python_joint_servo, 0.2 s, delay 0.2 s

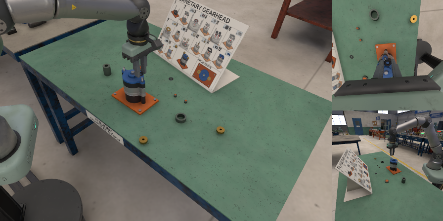R joints 22 29 45 87 -21 72 -100, 568 86 990, 0 0 -100, -81 -59 0, 21. Torso joints 420. Base. Camera 477 -624 1509, 18 68 -71, 97 -23 3
arm.servo_j([0.386, 0.510, 0.784, 1.525, -0.373, 1.262, -1.751])
arm.gripper.move(0.021)
torso.move(0.420)
base.move(0.000, 0.000, 0.000)

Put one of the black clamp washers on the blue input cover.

arm.servo_j([0.358, 0.538, 0.773, 1.517, -0.389, 1.245, -1.730])
arm.gripper.move(0.008)
